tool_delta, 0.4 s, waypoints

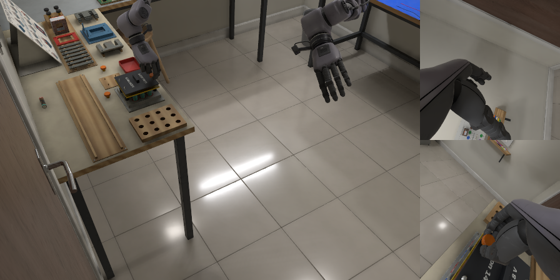R -253 876 1326, 0 100 1, 63 1 -78, 18, tips 15 30 124, 22 62 125, 5 63 125, -12 43 56, -28 41 51. L 334 660 887, 39 78 -49, 32 39 87, 96, tips 15 12 123, 26 -105 124, 5 -106 125, -16 -106 122, -40 -102 103. Base. Camera 1778, -1 69 73, 100 2 0

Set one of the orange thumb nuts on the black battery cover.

R500500501499500594485t502517495i499489497m500492497r500500500l500500500 L500500500500500500500 B500500500
